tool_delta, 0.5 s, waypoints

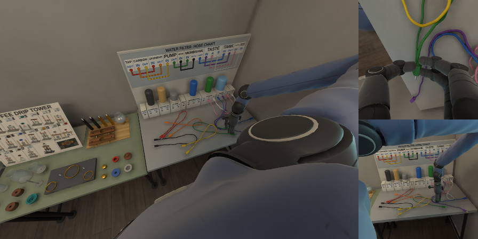R 390 829 556, 4 100 0, 6 0 100, 5, tips 0 -16 159, 15 10 160, -15 14 161. Base. Head -34 52. Camera 903, 0 79 62, 100 0 0

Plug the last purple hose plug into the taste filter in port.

R552441521502500521495t500513492i500489494m500488494 B500500500 E502500
